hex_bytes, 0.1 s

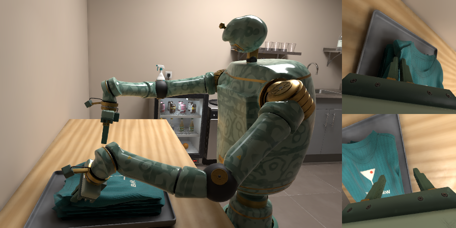R -253 361 983, -10 98 -16, -19 14 97, 70. L -269 446 694, -59 76 29, -17 -47 87, 7. Base. Camera 523, 1 24 97, 100 -5 0

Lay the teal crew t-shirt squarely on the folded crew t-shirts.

8008008008008008005C18037E77F87B18007D2F08800800800
